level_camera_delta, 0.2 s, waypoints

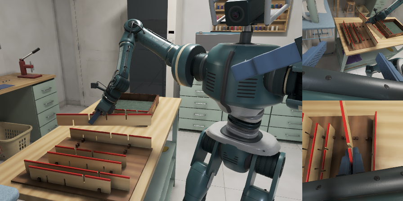R -257 382 873, -62 78 -2, -2 1 100, 4. L 153 50 315, -68 45 57, 64 0 77, 110. Base. Camera 523, 0 31 95, 100 0 0

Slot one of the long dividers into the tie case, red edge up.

R512499528501490500496 L500500500 B500500501
